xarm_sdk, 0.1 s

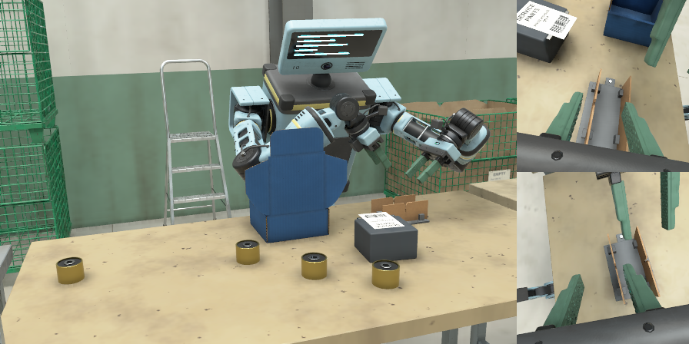R 466 43 168, 1 58 -81, 100 -3 -1, 50. L 543 110 137, -1 -75 -67, -100 1 1, 50. Base. Camera 1756 -707 501, -93 27 -24, 28 96 -3
right.set_servo_cartesian([466.5, 42.6, 168.3, -179.5, -35.6, 88.1])
right.set_gripper_position(386)
left.set_servo_cartesian([542.9, 109.9, 137.0, 179.2, -48.2, -90.0])
left.set_gripper_position(385)
base.move(0.0, 0.0, 0.0)

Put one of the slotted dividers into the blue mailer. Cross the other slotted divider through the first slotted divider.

right.set_servo_cartesian([482.6, 40.6, 144.1, -179.8, -32.6, 88.7])
left.set_servo_cartesian([542.8, 109.6, 137.4, 179.3, -48.1, -90.0])
base.move(-0.1, -0.3, 0.0)
